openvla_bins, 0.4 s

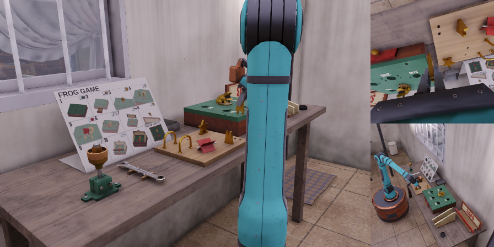R 228 -87 1297, -37 74 56, -66 22 -72, 10. Base. Camera 1224, -3 -96 -28

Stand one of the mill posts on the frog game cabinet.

150 104 191 130 129 128 1 128 128 128
